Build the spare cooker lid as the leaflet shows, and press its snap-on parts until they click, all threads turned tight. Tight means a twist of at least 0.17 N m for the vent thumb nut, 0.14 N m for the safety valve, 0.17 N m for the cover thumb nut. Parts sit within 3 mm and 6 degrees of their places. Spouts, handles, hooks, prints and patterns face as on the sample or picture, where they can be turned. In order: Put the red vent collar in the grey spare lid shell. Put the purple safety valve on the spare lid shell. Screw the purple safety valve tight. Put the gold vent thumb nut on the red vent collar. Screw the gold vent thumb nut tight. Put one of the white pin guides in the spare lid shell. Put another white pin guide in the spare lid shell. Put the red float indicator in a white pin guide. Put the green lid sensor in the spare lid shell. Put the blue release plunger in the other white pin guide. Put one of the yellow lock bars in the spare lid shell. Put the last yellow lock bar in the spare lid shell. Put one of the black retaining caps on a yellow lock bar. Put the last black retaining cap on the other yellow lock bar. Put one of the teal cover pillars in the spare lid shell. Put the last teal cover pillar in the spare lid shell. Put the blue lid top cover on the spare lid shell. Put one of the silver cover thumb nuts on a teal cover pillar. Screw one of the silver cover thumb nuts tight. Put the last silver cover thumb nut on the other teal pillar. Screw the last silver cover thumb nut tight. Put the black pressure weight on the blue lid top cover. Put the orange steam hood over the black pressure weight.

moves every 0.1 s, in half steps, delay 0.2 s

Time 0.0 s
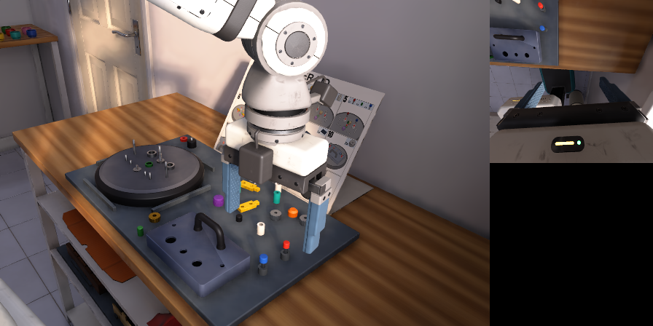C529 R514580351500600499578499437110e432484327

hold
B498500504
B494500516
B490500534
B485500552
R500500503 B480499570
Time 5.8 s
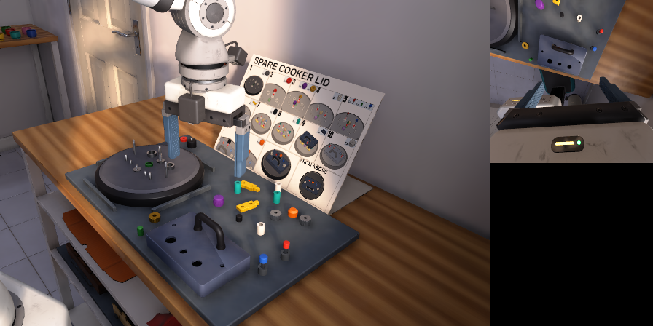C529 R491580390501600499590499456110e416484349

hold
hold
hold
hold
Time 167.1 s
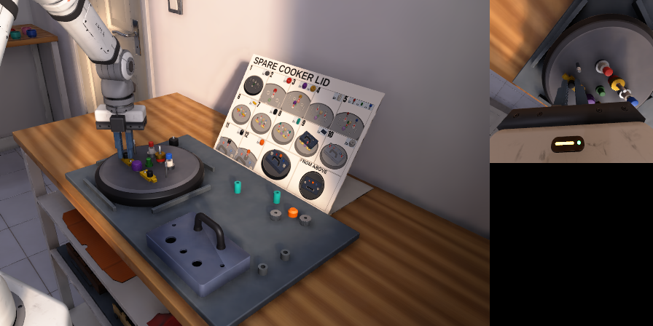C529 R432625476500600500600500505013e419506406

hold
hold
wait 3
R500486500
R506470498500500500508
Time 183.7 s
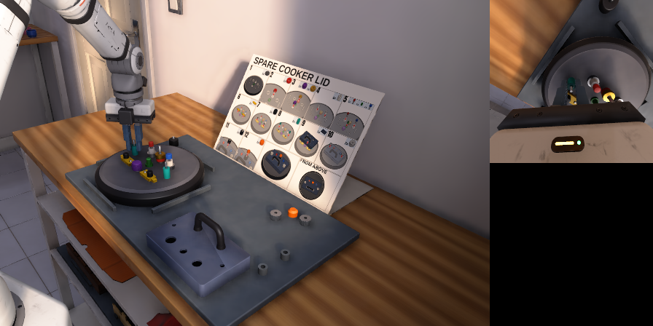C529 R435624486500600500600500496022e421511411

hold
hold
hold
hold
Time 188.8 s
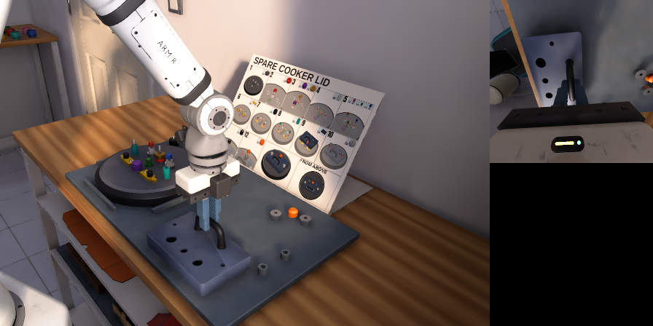C529 R491622405500600500574500567013e441493368

R483446518500520500500
R471430537500538500500
R460432553500562500500
R453446561501580502500
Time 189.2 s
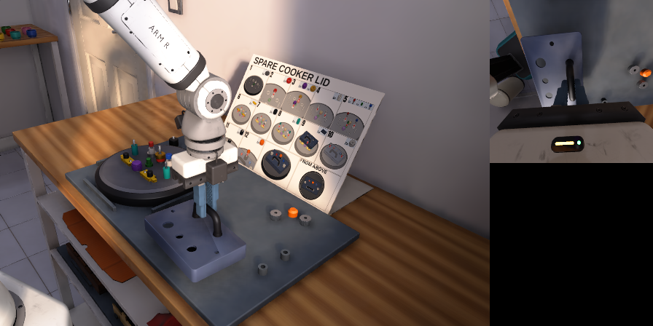C529 R487611409501600500583500556013e433490365

R453462561501588502500
R455472557500590503500
R458478554500592503500
R460482553501592502500
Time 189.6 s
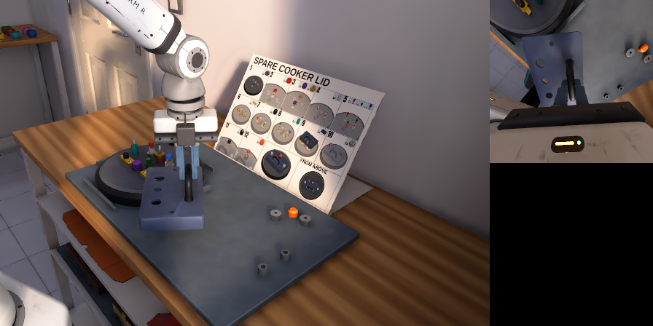C529 R477602422500600500600500495013e427488365

R460486550501590502500
R462486549501590502500
R463488548498590501500
R462490549498590501500
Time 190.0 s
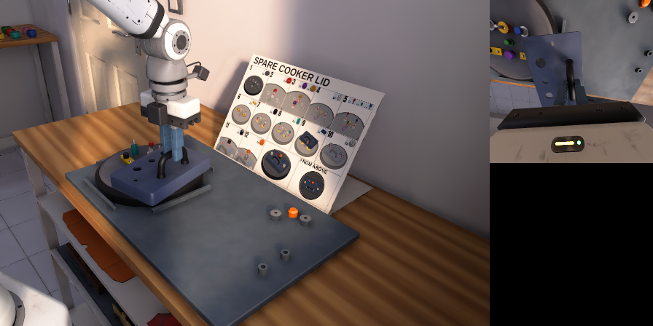C529 R468599433500600500574500433013e424488368

R460492550501590502500
R460492550501592502500
R460492550500592500500
R458494554500590500500
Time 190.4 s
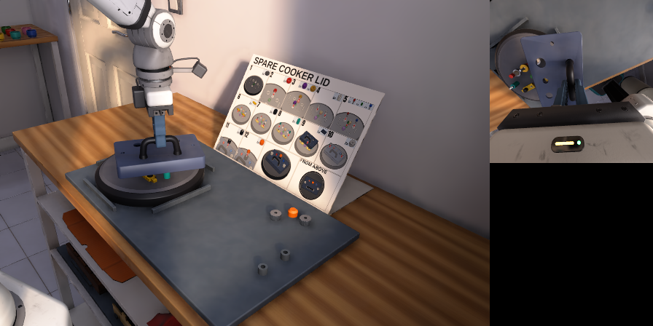C529 R460597444500600500515500401013e423489373

R455496559501590502500
R451500562501588502500
R451504562500578500500
R453508558500564500500
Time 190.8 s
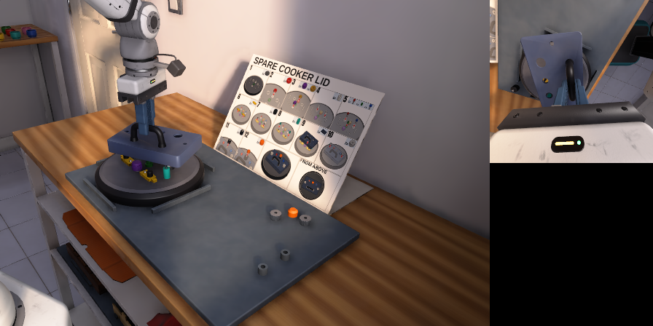C529 R450596457500600500450500414013e421492380

R467510543501538502500
R481514524
R492512509502502499500
R498508501
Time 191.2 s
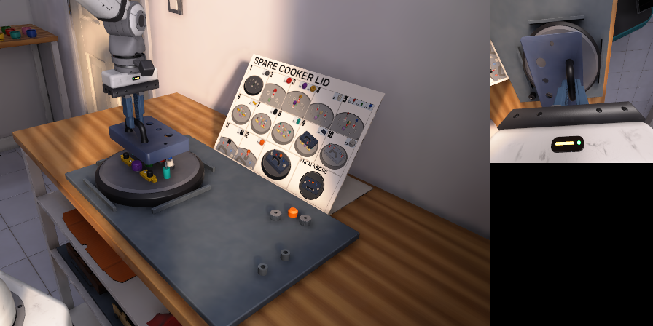C529 R443599466499600500426499433013e420495388

hold
hold
hold
hold
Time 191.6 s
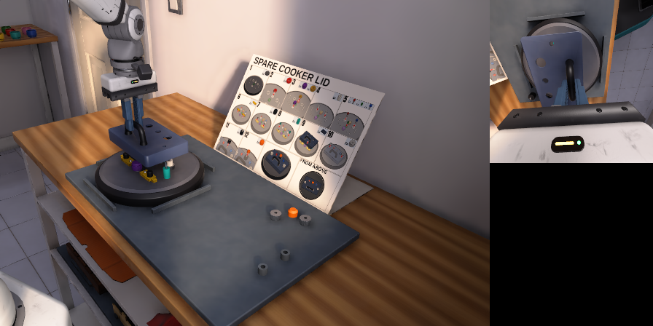C529 R442600466500600500426500433013e420495388

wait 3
R500514500
R500528500
R500538500
R502540499
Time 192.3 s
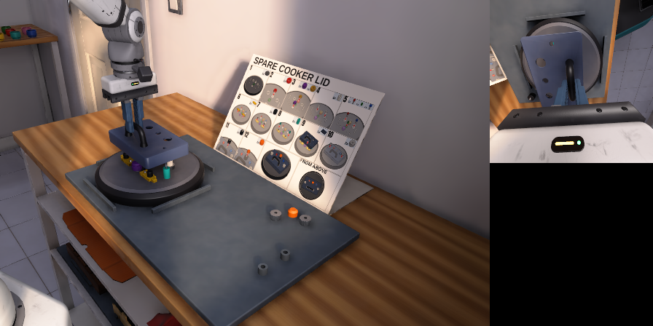C529 R442603466500600500426500433013e421496389

R502534499
R499528498
R499524498
R500518500
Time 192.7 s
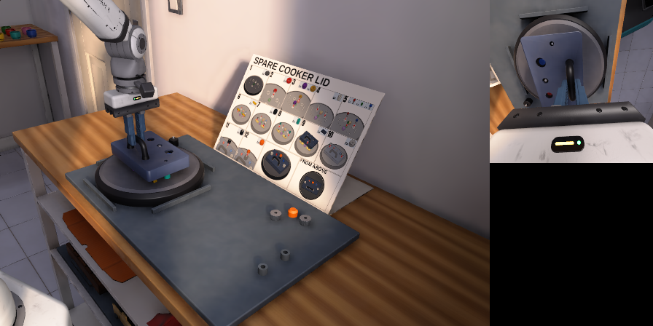C529 R442611466500600500426500433013e422498393

R500508500
hold
R500502500
hold
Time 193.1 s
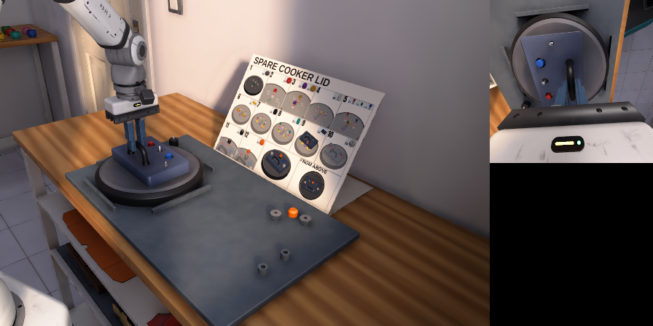C529 R442613466501600500426500433013e422498394

R500502500501502502510
R500502500501502502509
hold
R500500500500500500500
hold
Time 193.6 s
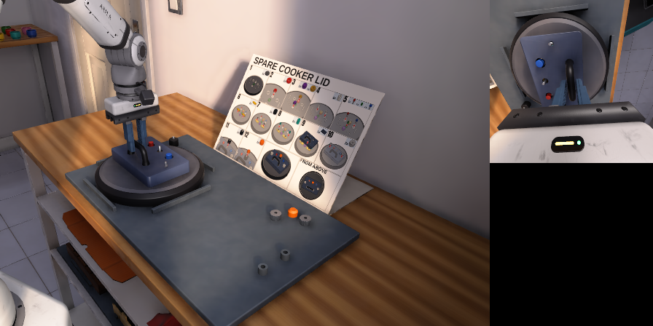C529 R442614466500600500425500433022e422498394

hold
R500486500
R502470499500498500500
R514460495500494500500
R530462487500484500516
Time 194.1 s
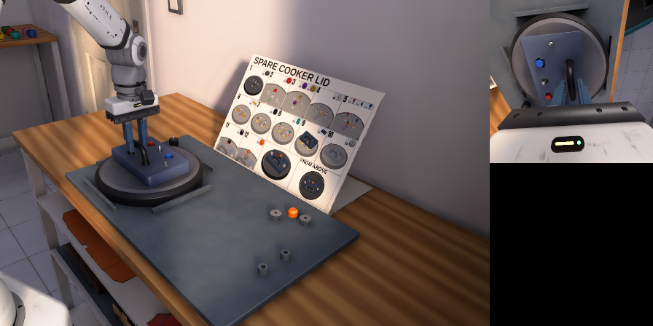C529 R442612466500600500426500433022e422498393

R564478475500464500500
R592494463500446500500
R612508456500428500500
R618516454500414500500
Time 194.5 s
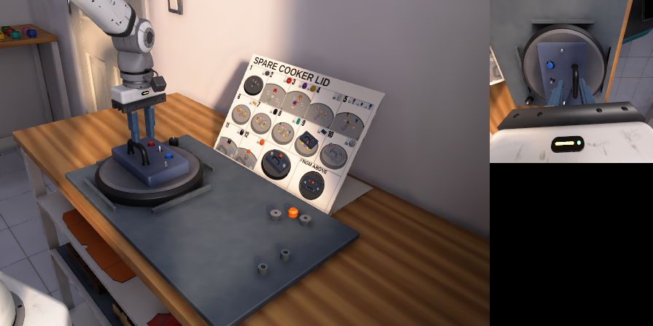C529 R452605462500600500440500420038e426496388

R615520456502408499500
R610520457500408497500
R607522456500408497500
R606522458499406498500
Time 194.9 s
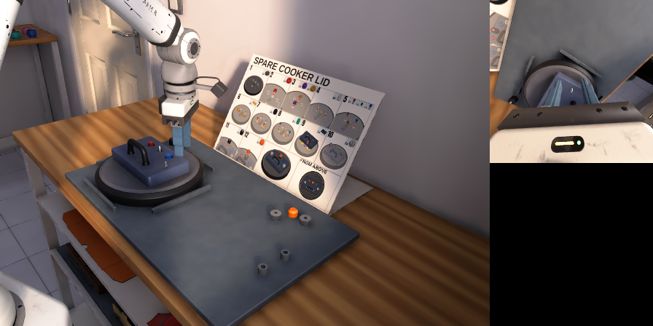C529 R478609452499600500499500400038e437498387

R606524458499406498500
R606526458500408497500
R612528456502408499500
R616530455500410500500
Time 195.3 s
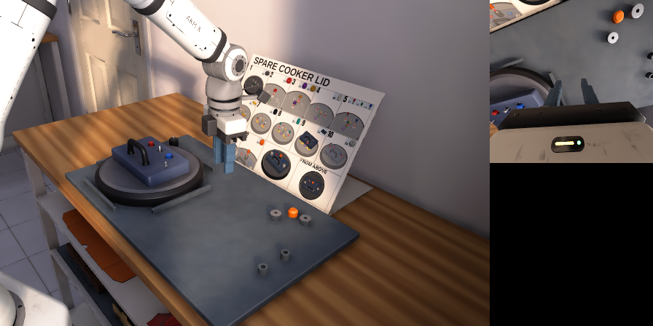C529 R501614443500600500564500423038e450504386

R616534455499416498500
R610534457500426497500
R594532462500448497500
R576530471500470497500
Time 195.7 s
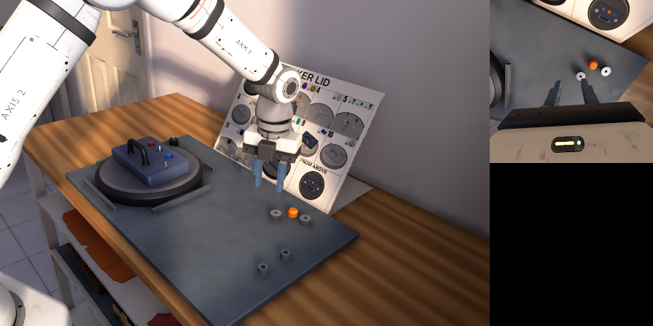C529 R526621433499600500597501477038e465513385

R545526483500486497500
R520520493
R506510498500500500500
hold
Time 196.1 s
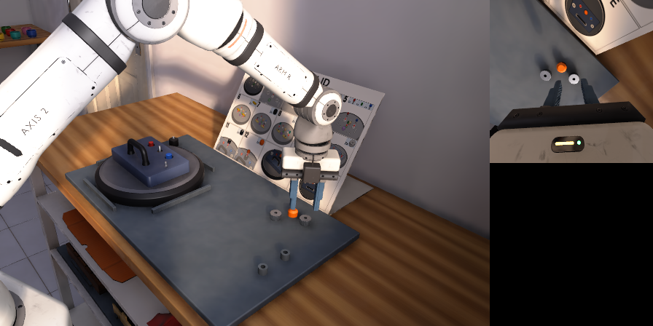C529 R540627427500600500600500497038e473520385

hold
hold
hold
hold
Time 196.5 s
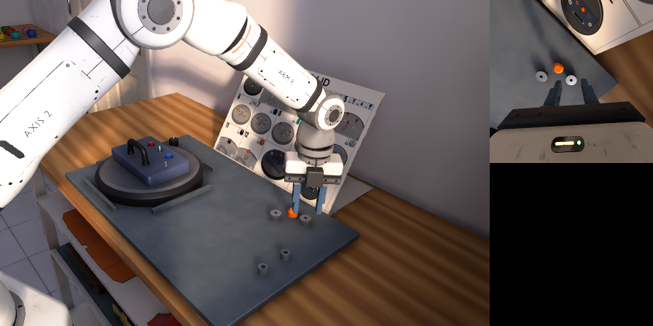C529 R540628427500600500600500497038e473520385

R500508500
R499516498
R499524498
R500526500
R500520500
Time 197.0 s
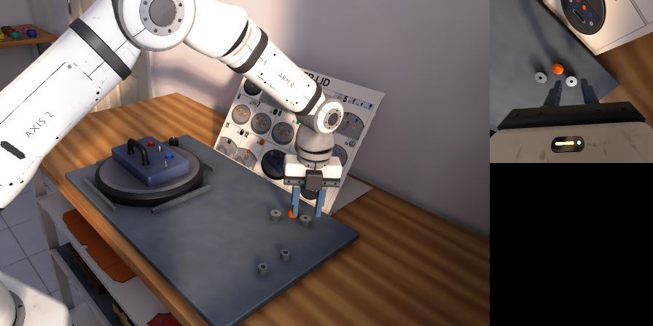C529 R540631427500600500600500497038e474521385

R500514500
hold
hold
R500498500500500500462
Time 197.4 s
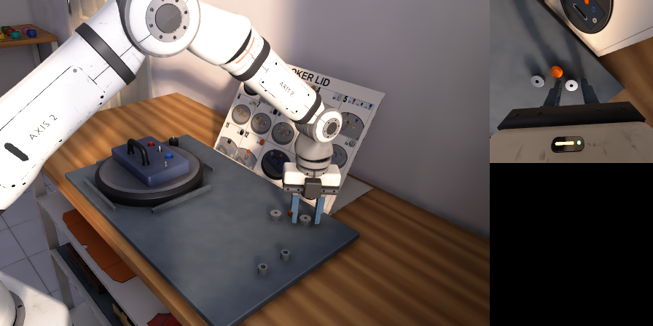C529 R540635427500600500600500497038e475523386

hold
hold
hold
hold
hold
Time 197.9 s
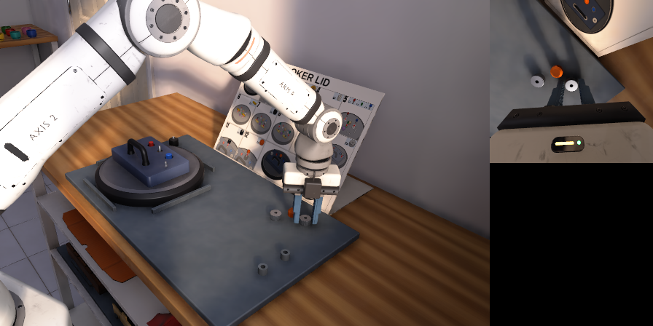C529 R540635427500600500600500497025e475523386

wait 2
R496488501500498500500
R490474503500494500500
R464460512500478500500
R435456524500458500500
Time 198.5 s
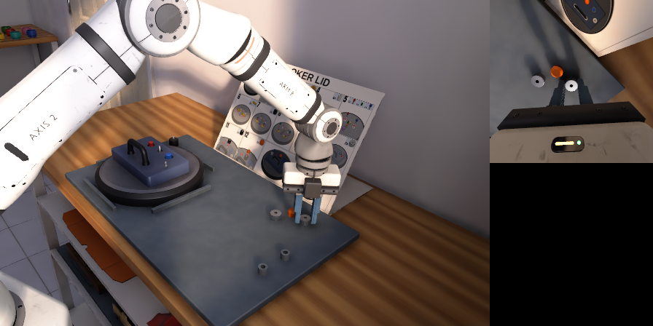C529 R539633427500600500600500498024e474521386

R413454533500436500500
R402458536500420500500
R404466535500414500500
R408470534500414500500
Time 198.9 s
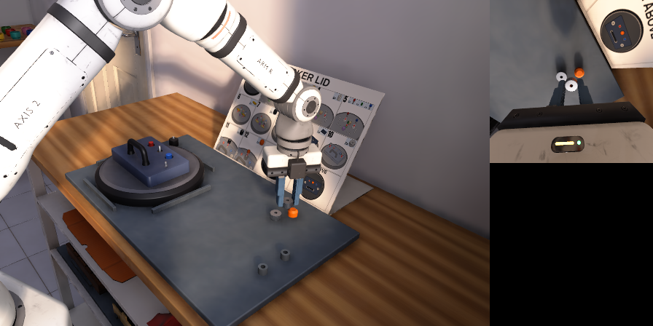C529 R525624433500600500594500535024e462511386

R414474532500412500500
R416476531500412500500
R416478531501412502500
R416480531501412502500
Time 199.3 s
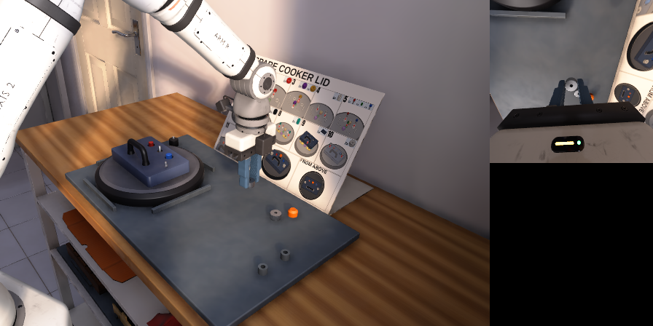C529 R505618441501600500552500586024e449504387

R414480532500412500500
R411482535500414500500
R405484537500414500500
R402486536501418502500
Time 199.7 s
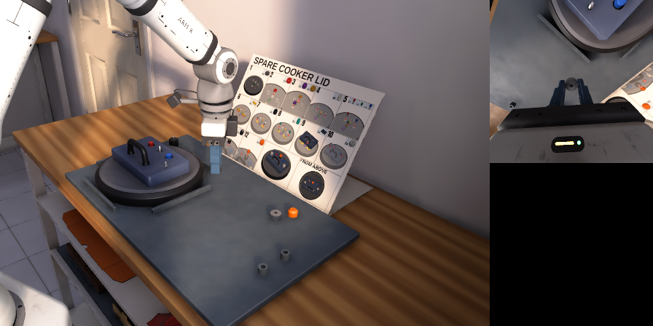C529 R486613448501600500488500599024e439499387

R410490533501436502500
R425496527500458500500
R452506519500478500500
R473512510
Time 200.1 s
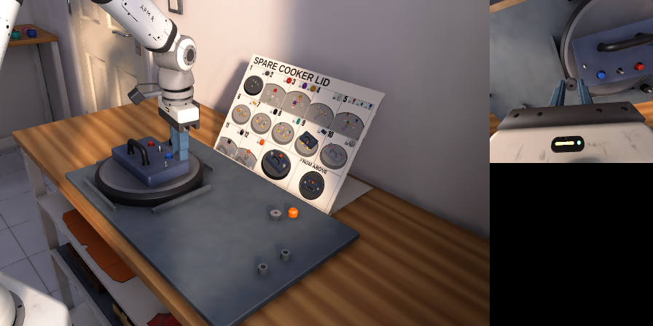C529 R466611455500600500439500579024e430497388

R491512504
R498508501
R500504500
hold
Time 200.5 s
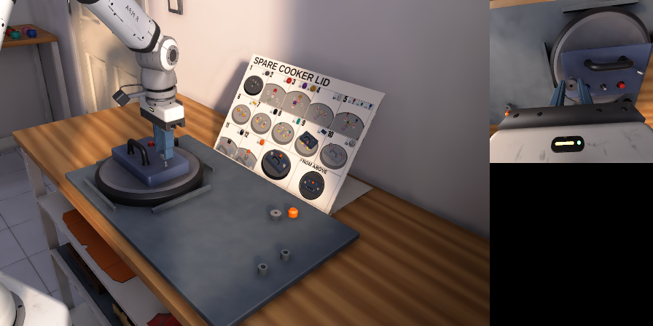C529 R461613457500600500434500575024e429498390

hold
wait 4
R500506500
R502514499
R502518499
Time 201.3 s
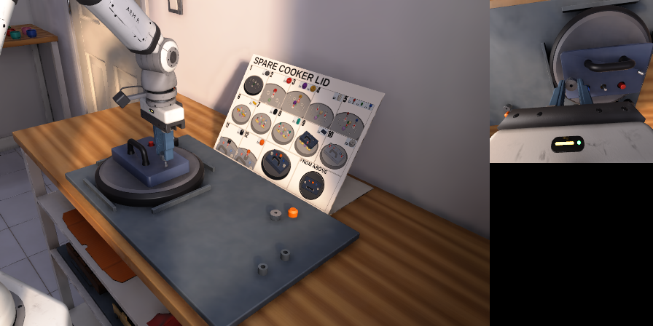C529 R461614457500600500434500575024e429498390

R500516500
R500512500
R500510500
R500506500
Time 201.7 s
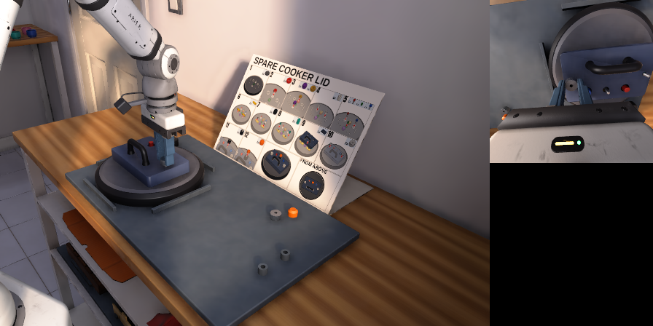C529 R461617457500600500434500575024e430499392

hold
hold
hold
hold
hold
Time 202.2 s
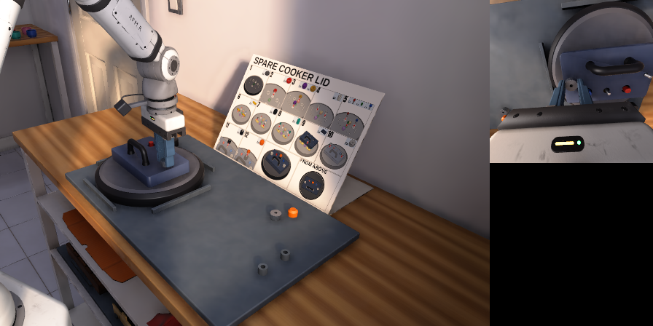C529 R461618457500600500434500575024e430499392

R500504500500548500500
R500504500500596500500
R500504500500614500500
R500504500501616502500
R500504500501616502500
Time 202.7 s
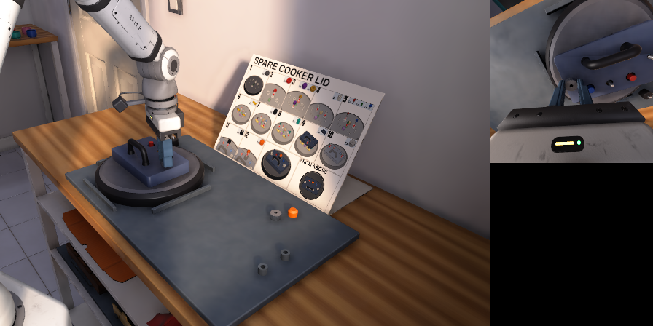C529 R461618457500600500473500596024e430499392

R500504500498616501500
R500504500498618501500
R500504500500618500500
R500502500500616500500
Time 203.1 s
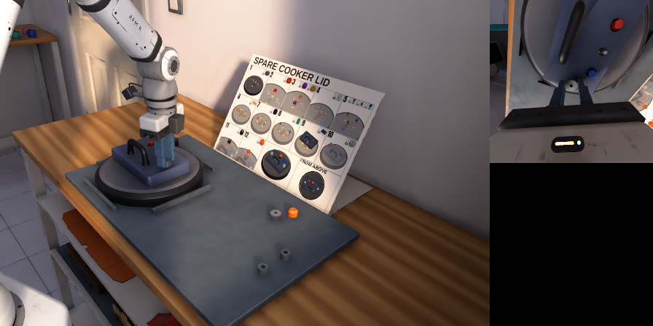C529 R461618457500600500556500583024e430499392

R500502500500616503500
R500502500500618503500
R500502500500616500500
R500502500500616500500
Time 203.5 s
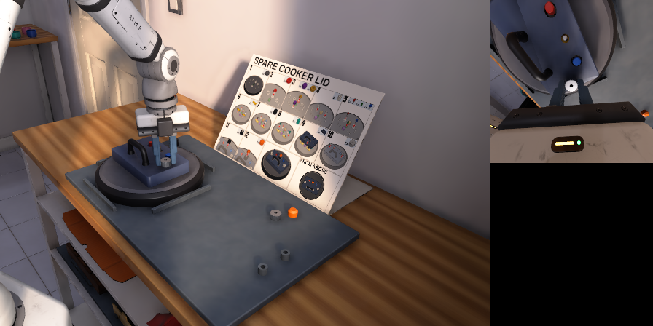C529 R461618457500600500599500510024e430499392

R500502500500618503500
R500502500500618503500
R500502500500616500500
R500502500500616500500
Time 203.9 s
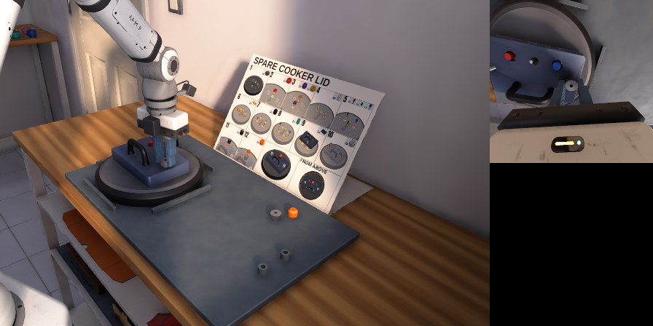C529 R461618457500600500572500430024e430499392

R500502500501616502500
R500502500501616502500
R500502500500616500500
R500500500500618500500
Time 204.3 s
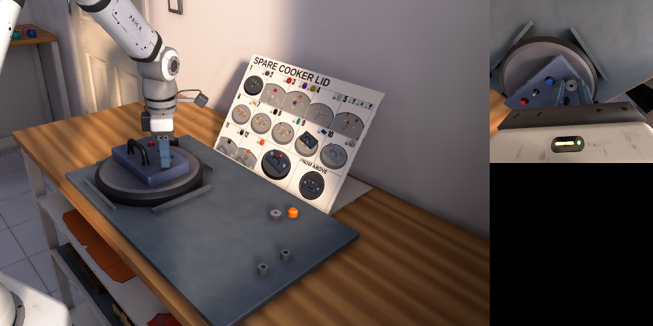C529 R461618457500600500494500400024e430499392

R500500500501618502500
R500500500500616500500
R500500500498614501500
R500500500500616500500
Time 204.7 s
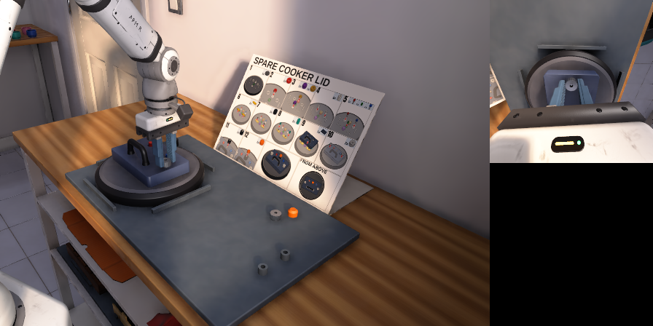C529 R461618457500600500419500441024e430499392

R500500500500608500510
R500500500501568502507
hold
hold
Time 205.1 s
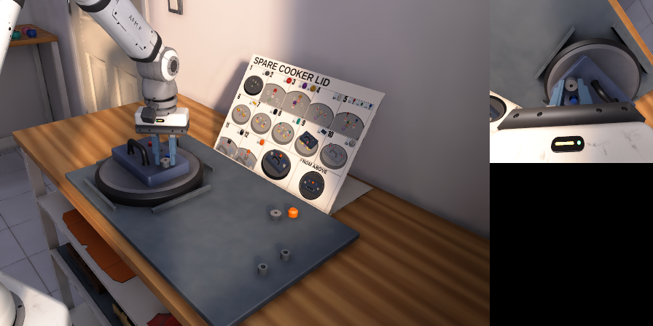C529 R461618457500600500401500517024e430499392

R500500500500492500500
R500500500500452500500
R500500500500408500500
R500500500500388500500
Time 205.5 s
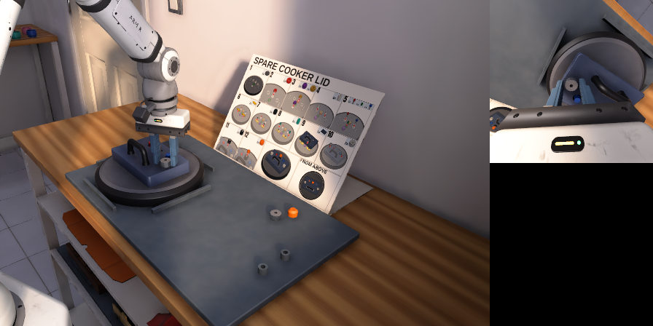C529 R461618457500600500401500514031e430499392

R500500500500384500500
R500498500502382499500
R500498500502382499500
R499500498500384500500
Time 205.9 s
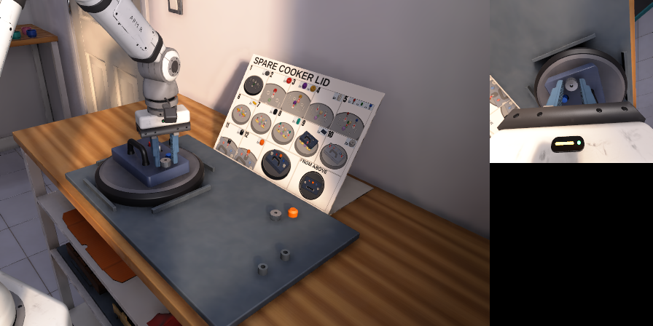C529 R461618458500600500423500436031e431499392

R500500500500384500500
R500500500500384500500
R500500500502384499500
R500500500502384499500
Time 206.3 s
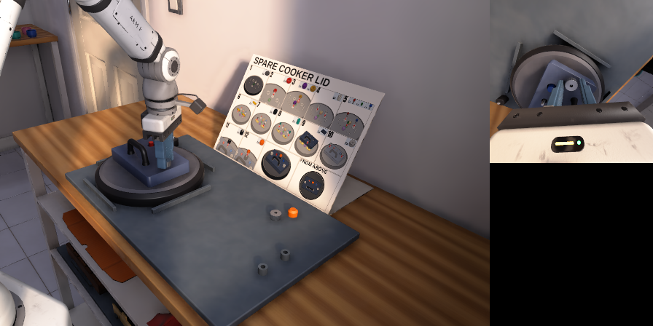C529 R461618458500600500500500400031e431499392

R500498500500384500500
R500500500500384500500
R500500500500384500500
R500500497502382499500
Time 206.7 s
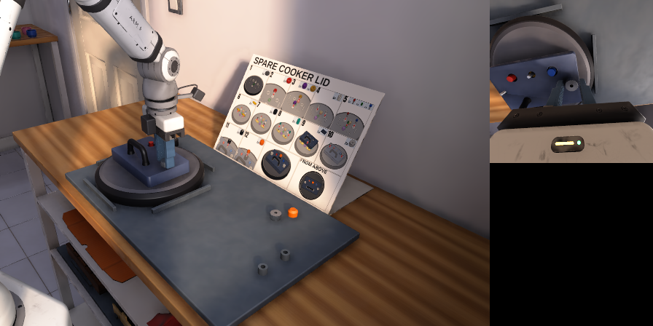C529 R461618458500600500577500436031e431499392

R500500500502382499500
R500500500502384499500
R500500500499384498500
R500498500499384498500
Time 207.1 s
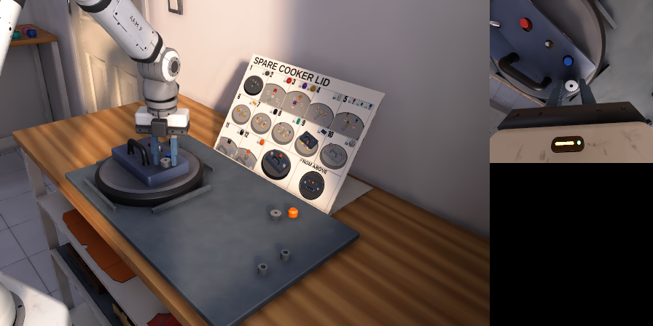C529 R461618458500600500598500518031e431499392

R500498500500384500500
R500500500500384500500
R500500500502384499500
R499500498502384499500
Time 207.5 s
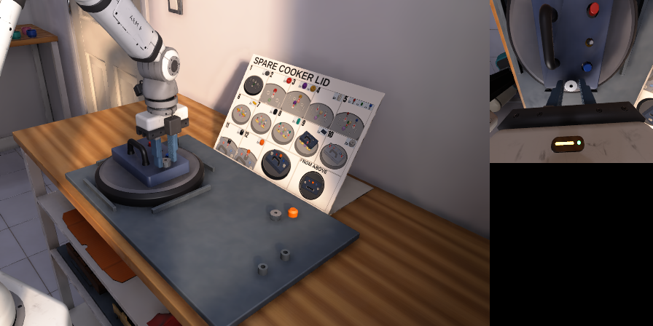C529 R461618458500600500549500587031e431499393

R499500498500392500469
R500500500500432500500
R501500502500476500500
hold
